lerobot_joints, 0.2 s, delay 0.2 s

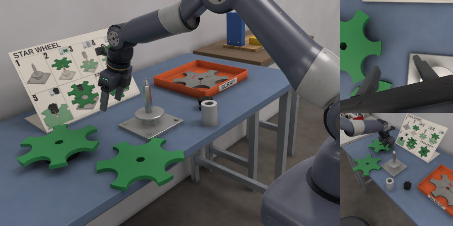R joints -20 54 52 4 53 -11, 692 239 118, 32 17 -93, 49 -87 1, 72. Torso joints 517. Base. Camera -202 621 519, 75 -50 -43, -59 -80 -9
{"j1.pos": -19.7, "j2.pos": 54.4, "j3.pos": 51.6, "j4.pos": 3.9, "j5.pos": 52.7, "j6.pos": -11.3, "grip.pos": 65, "t1.pos": 516.6, "forward.pos": 0.0, "left.pos": 0.0, "turn_left.pos": 0.0}

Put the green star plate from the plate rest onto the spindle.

{"j1.pos": -27.9, "j2.pos": 54.7, "j3.pos": 54.2, "j4.pos": 4.2, "j5.pos": 49.8, "j6.pos": -11.0, "grip.pos": 65, "t1.pos": 516.6, "forward.pos": 0.0, "left.pos": -0.1, "turn_left.pos": 0.0}
